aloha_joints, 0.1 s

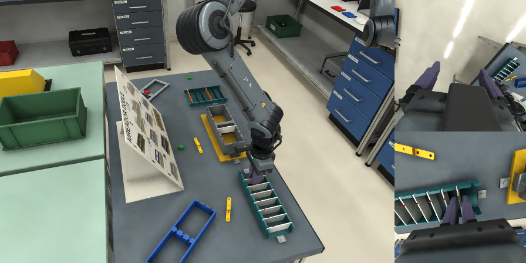R joints 41 63 -105 97 -31 -26 41, 243 -372 886, 0 0 -100, -95 32 0, 14. L joints 25 -10 -42 87 22 -114 21, 461 -53 1154, 0 0 -100, 0 -100 0, 94. Torso joints 697. Base. Camera 625 -867 1631, -61 42 -67, 55 83 1
[0.434, -0.181, -0.726, 1.526, 0.391, -1.996, 0.372, 1.00, 0.718, 1.091, -1.839, 1.692, -0.536, -0.461, 0.721, 0.15, 0.697, 0.000, 0.000, 0.000]

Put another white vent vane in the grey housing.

[0.434, -0.181, -0.726, 1.526, 0.391, -1.997, 0.372, 1.00, 0.718, 1.091, -1.839, 1.692, -0.536, -0.461, 0.721, 0.00, 0.697, 0.000, 0.000, 0.000]
